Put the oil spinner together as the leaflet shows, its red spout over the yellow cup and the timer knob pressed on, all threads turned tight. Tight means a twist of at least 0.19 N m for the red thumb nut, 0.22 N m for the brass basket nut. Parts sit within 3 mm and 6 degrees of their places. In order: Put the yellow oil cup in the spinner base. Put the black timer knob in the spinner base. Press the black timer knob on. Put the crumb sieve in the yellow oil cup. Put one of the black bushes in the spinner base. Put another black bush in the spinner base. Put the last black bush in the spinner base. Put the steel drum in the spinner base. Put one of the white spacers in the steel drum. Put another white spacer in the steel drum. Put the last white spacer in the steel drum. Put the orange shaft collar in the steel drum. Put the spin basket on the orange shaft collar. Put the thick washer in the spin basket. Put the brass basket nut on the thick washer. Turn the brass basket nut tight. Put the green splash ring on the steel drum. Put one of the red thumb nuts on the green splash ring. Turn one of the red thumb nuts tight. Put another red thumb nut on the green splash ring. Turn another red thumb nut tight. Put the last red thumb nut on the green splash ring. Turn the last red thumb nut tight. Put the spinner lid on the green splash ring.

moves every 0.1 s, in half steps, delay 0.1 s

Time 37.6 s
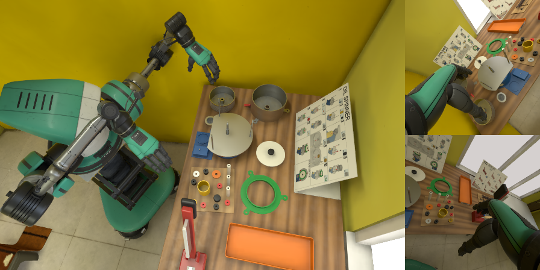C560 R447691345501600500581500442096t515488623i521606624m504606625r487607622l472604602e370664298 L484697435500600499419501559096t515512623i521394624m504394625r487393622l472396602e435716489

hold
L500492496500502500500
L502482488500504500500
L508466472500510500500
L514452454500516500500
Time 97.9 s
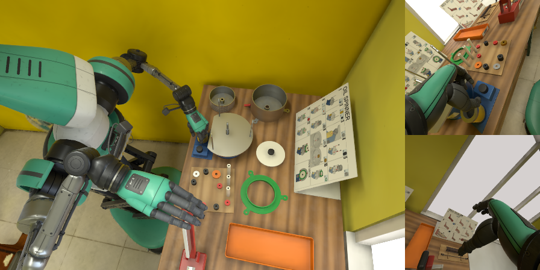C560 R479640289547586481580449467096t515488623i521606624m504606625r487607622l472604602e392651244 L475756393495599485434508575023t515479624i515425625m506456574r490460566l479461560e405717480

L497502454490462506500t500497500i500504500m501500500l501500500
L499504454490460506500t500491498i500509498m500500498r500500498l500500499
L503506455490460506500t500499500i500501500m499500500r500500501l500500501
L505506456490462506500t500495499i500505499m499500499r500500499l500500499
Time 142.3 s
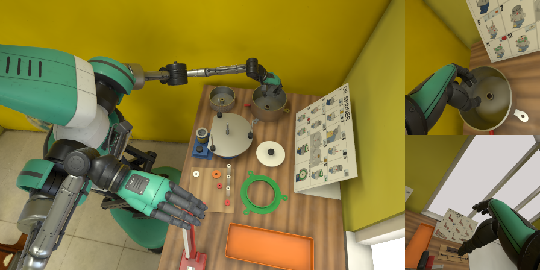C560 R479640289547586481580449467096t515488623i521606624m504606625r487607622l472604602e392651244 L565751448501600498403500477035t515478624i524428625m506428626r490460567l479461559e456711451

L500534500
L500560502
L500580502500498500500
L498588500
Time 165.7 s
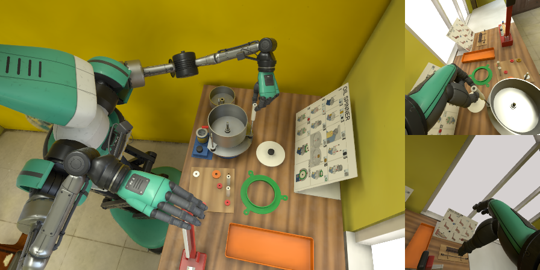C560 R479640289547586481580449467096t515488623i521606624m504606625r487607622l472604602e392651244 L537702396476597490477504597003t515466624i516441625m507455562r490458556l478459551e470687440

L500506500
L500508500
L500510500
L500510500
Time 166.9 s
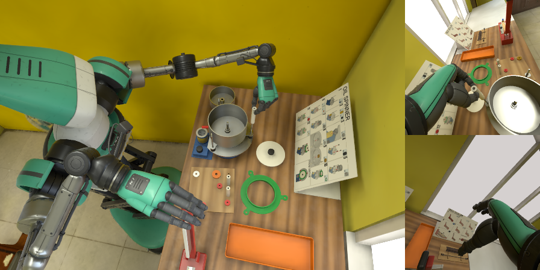C560 R479640289547586481580449467096t515488623i521606624m504606625r487607622l472604602e392651244 L537707396476597490477504597003t515466624i516441625m507455562r490458556l478459551e469691441

hold
L500500500
hold
hold
L500508500502500500500
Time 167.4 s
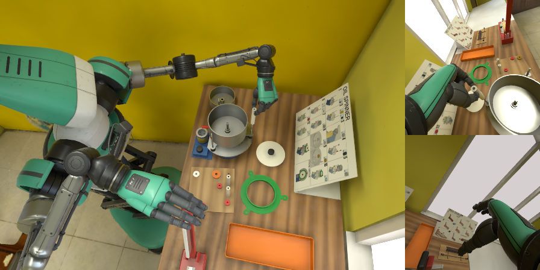C560 R479640289547586481580449467096t515488623i521606624m504606625r487607622l472604602e392651244 L537709396476597490477504597003t515466624i516441625m507455562r490458556l478459551e469691441

L500518498504500501500
L501530496
L501538496504500501500
L500546498
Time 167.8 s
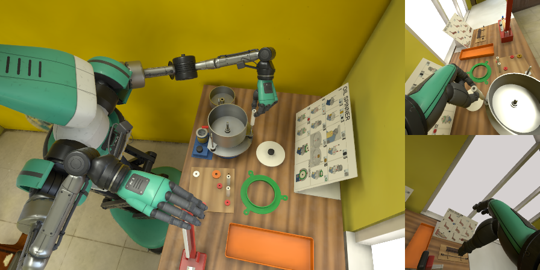C560 R479640289547586481580449467096t515488623i521606624m504606625r487607622l472604602e392651244 L537712396475597492477502597003t515466624i516441625m507455562r490458556l478459551e469692440

L500550498
L500552500
L498552500
L500548500
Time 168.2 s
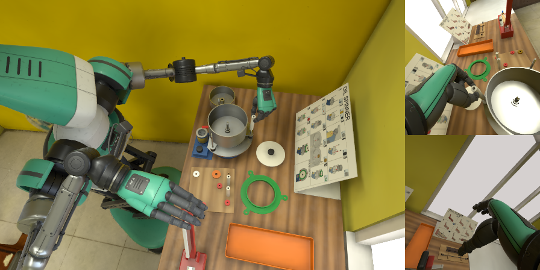C560 R479640289547586481580449467096t515488623i521606624m504606625r487607622l472604602e392651244 L537722395475597493477501597003t515466624i516441625m507455562r490458556l478459551e468696440

L500542500
L500530500
L500518500
L500508500
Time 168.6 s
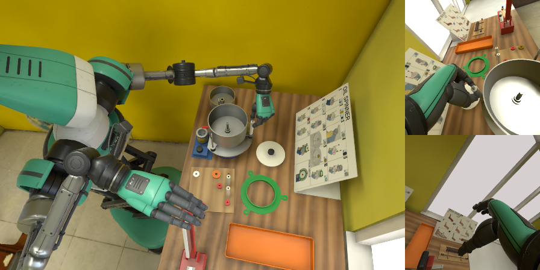C560 R479640289547586481580449467096t515488623i521606624m504606625r487607622l472604602e392651244 L537731395475597493477501597003t515466624i516441625m507455562r490458556l478459551e467700440

hold
hold
hold
L500498500t500494499i501505499
Lt500499500i500501500
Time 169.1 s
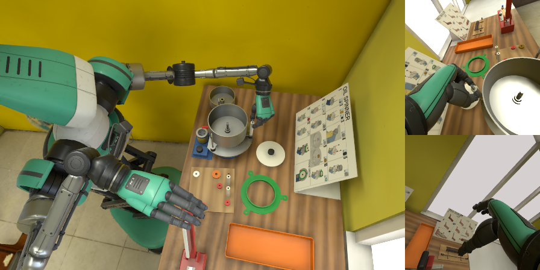C560 R479640289547586481580449467096t515488623i521606624m504606625r487607622l472604602e392651244 L537732395475597493477501597003t516466624i516441625m507455562r490458556l478459551e467700440

Lt500501500i500499500
L500498500t500501500i500499500
L500494500t500502500i500498500
L500486500t500503500i499497500
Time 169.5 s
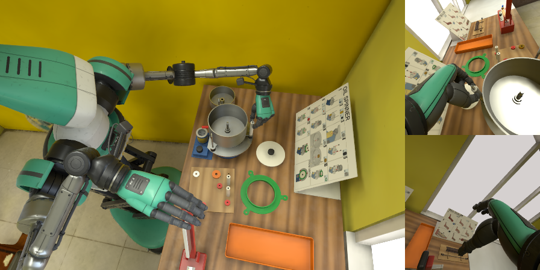C560 R479640289547586481580449467096t515488623i521606624m504606625r487607622l472604602e392651244 L537732395475597493477501597006t515468625i516439625m507455562r490458556l478459551e467700440

L500466500t500505500i499495500m500501504r500500503l500500502e504482507
L498446500500498500500r500501504l500501503
L495434495498492500500m500501508r501503504l501502506
L491436487498482501500i500499500m499500505r500501505
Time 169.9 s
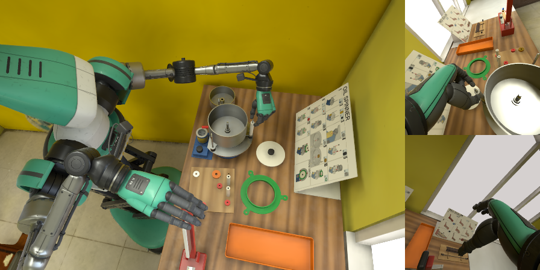C560 R479640289547586481580449467096t515488623i521606624m504606625r487607622l472604602e392651244 L537724395475597493476501597013t515473625i515434625m507456566r490459559l478460554e467697441

L485454478498472501500r500500504l500500503
L477474467497466503500m500500502r500499503l500500502
L473492462495462503500m500500502r500500502l500500502
L472502458495462503500m500500502r500500502
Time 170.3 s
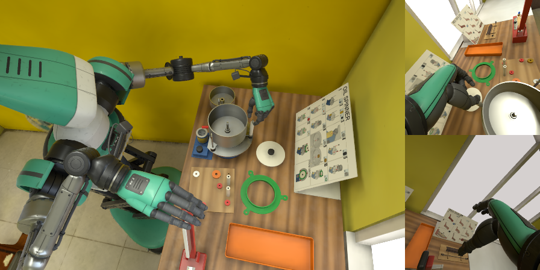C560 R479640289547586481580449467096t515488623i521606624m504606625r487607622l472604602e392651244 L534716390476596486457502590014t515473625i515433626m506456571r490459564l478461558e465699446

L470510457495460503500m500500502
L470514457495460503500m500500502
L470518457496462501500m500500502
L472520458496462501500
